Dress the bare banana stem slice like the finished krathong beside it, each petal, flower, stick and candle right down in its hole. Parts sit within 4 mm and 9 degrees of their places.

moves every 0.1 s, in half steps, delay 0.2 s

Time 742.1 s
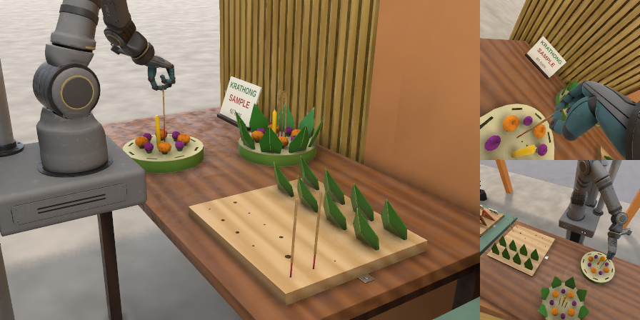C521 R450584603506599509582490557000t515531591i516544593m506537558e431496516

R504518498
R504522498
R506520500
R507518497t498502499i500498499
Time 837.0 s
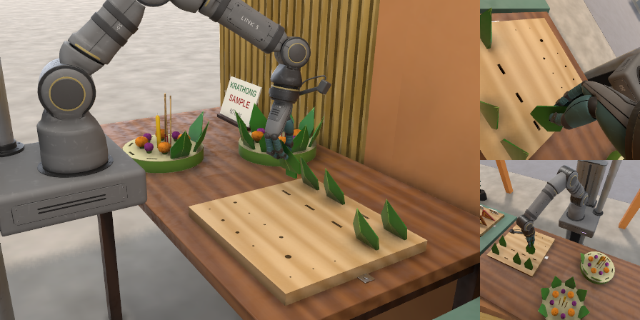C521 R526597516527591530437540433003t513532604i517547605m504548605e460509509

R444490584502408504500
R445490586500406504500t500508498
R445490586499406503500
R446490588499406503500
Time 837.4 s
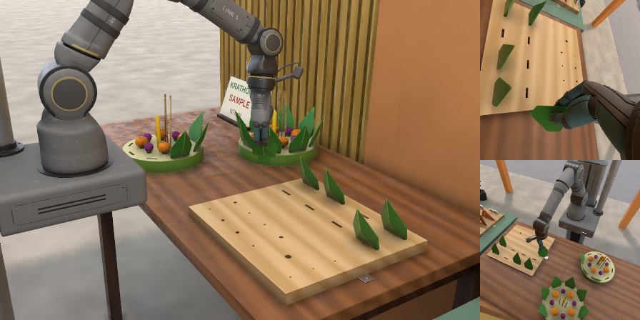C521 R515595532505592540482540410003t513532604i517547605m504548605e452504511

R446490588499408503500
R446490588499408503500
R446488588499408503500
R444488589499408503500
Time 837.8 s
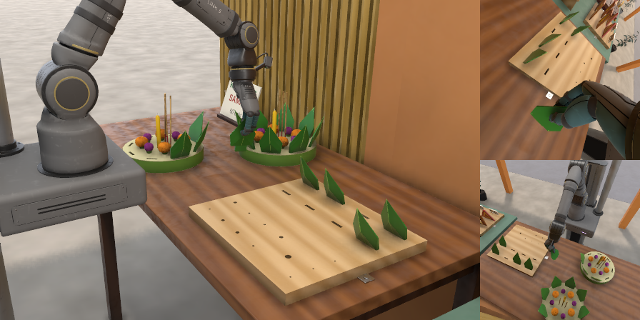C521 R505593547482592535533539414003t513532605i517547605m504548605e447501513

R444490589499408503500
R442490589498408501500
R443490591498408501500
R441490592498408501500
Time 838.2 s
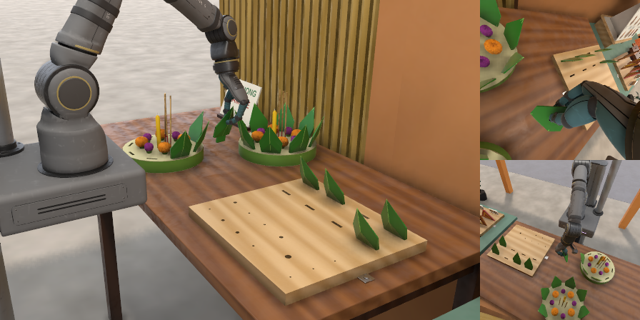C521 R494591563465592518573539444003t513532605i517547605m504548605e444500515

R440490590498408501500
R440490590497408499500
R440488590499408498500e507512521
R438490591499408498500e512514523
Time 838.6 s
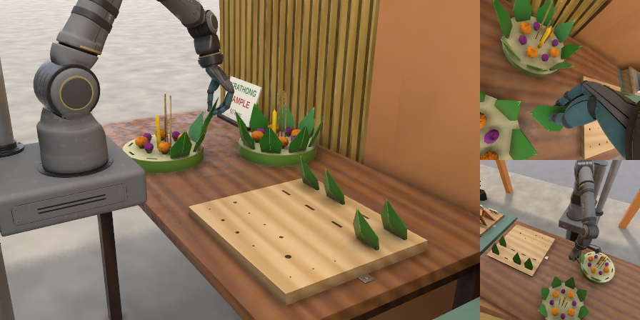C521 R484590578461592495592538491003t513532605i517547605m504548605e442501519

R438490589499408498500
R437490587499408498500
R437490587499408498500
R436490590499408498500
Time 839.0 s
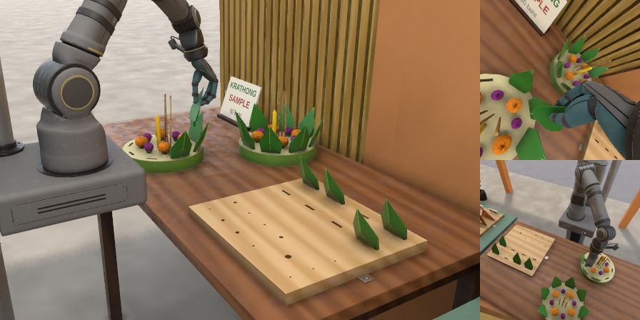C521 R475588591469592476586538535003t513532605i517547605m504548605e444503523

R430492597501408497500
R425498601501410497500
R425514601502426499500
R434530591500446500500
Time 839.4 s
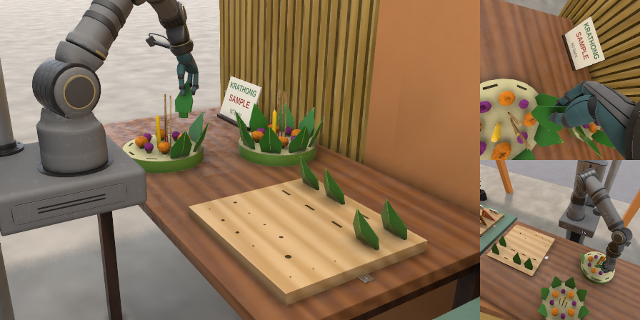C521 R462587610491592462549537579003t513532605i517547605m504548605e445508530

R454546565502468499500
R472552538502484499500
R488548514502494499500
R497536503
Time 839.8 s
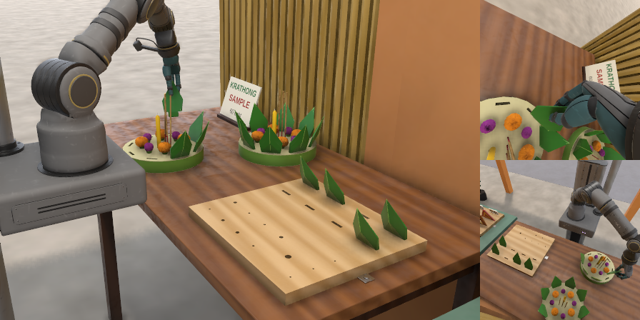C521 R452592624504592461522537590003t513532605i517547605m504548605e445518541

R500522500
R502508499
hold
hold
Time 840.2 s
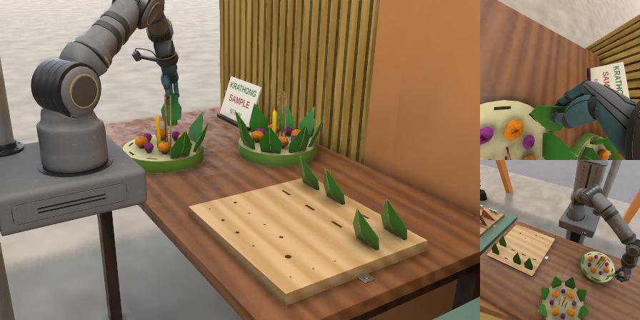C521 R451598626505592462521537591003t513532605i517547605m504548605e445521544

hold
hold
hold
R503498497
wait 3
R502512499500498500500
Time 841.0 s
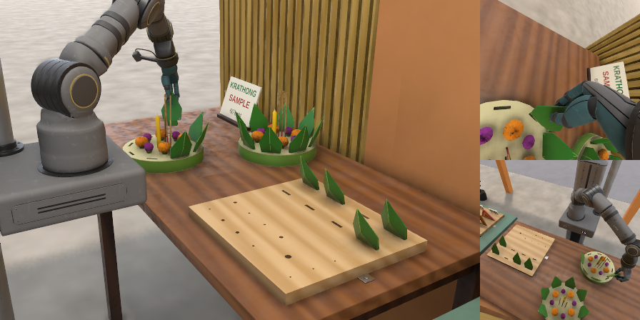C521 R451598626505592462521536591003t513532605i517547605m504548605e445521544

R502528499500496500500
R501536497
R501530497
R501522497
R501518497
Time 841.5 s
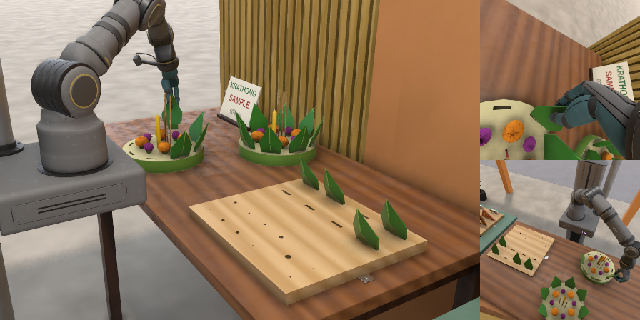C521 R451601626505592462520537591003t513532605i517547605m504548605e446523545

R497514499
R496508500
R500506500502500506500
R507506497502500510500
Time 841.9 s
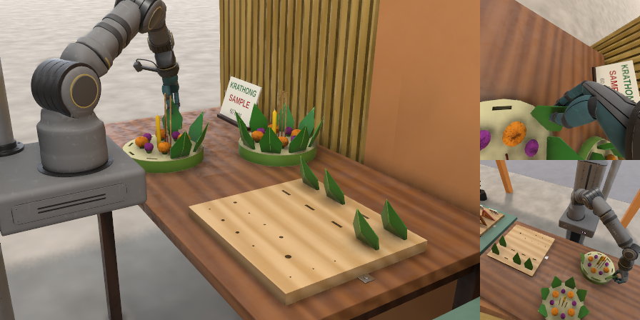C521 R451606625505592462519536591003t513532605i517547605m504548605e446524546

R509504496502500510500
hold
hold
hold
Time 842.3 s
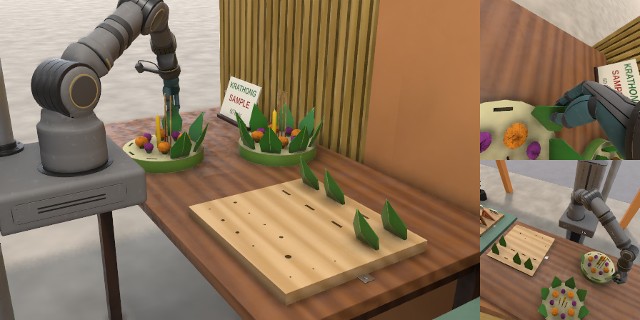C521 R451607625501593463518537591003t513532605i517547605m504548605e447525545

hold
R507506497501500508500
R512512497504500514500
R514516496504500514500
R508514499501500508500
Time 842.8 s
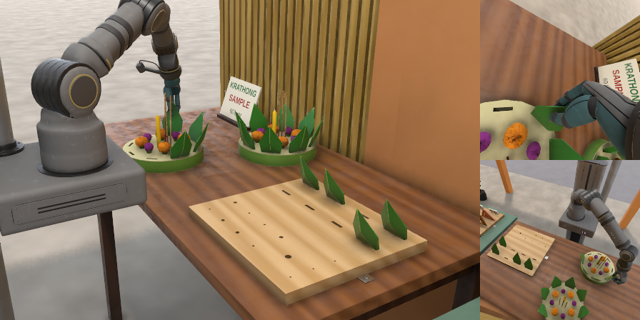C521 R451607625500593463517536592003t513532605i517547605m504548605e448525545

Rt500507498m500496498
hold
hold
R501498497
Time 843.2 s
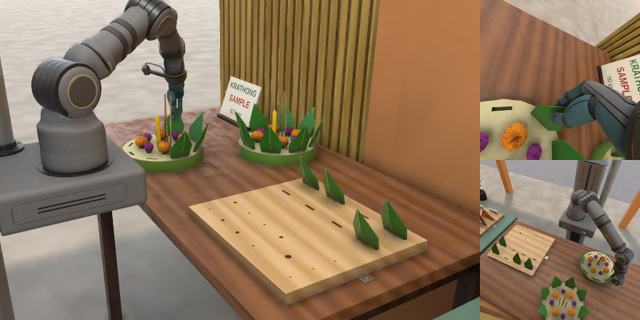C521 R453610625494593464515537592003t513532605i517547605m504548605e451528545

hold
Rt500506498i500496499m500498499
Rt500502500i500499500m500499500
Rt500499500i500501500m500501500
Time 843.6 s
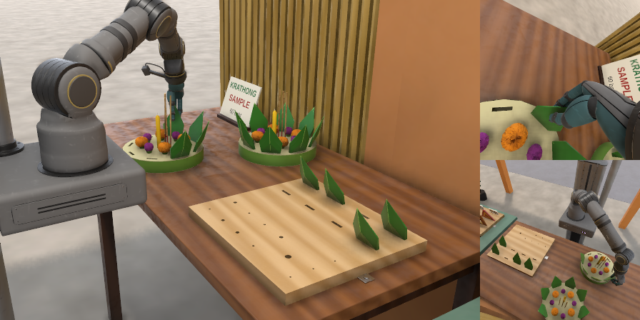C521 R453610625494593464515537592003t513532605i517547605m503547605e451528545

Rt500499500i500501500m500501500
Rt500498500i500502500m500502500
Rt500498500i500503500m500503500
Rt500494500i500506500m500506500
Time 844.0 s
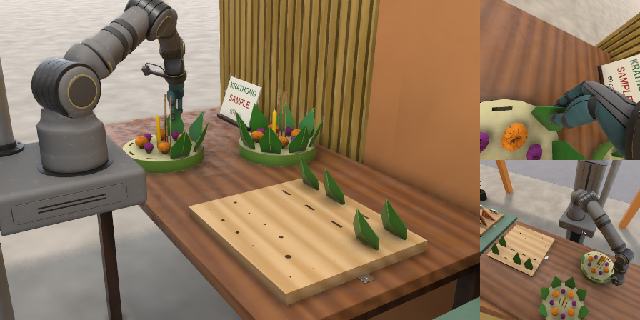C521 R453610625494593464515537592005t513530605i517548606m503548605e451528545

Rt500493500i500506500m500506500
Rt500494499
Rt500497499
hold
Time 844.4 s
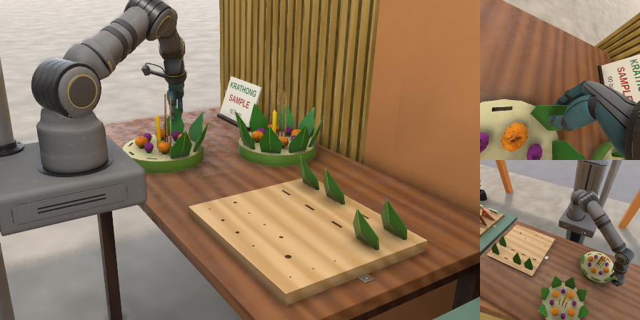C521 R453610625494593464515537592013t512527605i517552606m503552605e451528545

hold
R502496499
R502486504
R504470509
R504444520e498502501
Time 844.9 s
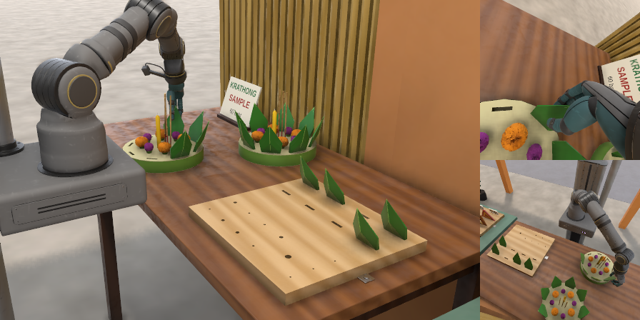C521 R453610625494593464515537592020t512523604i517555606m503556605e451528545

R507426523
R518420512500498500500
R531428491501492502500
R551446457502480504500
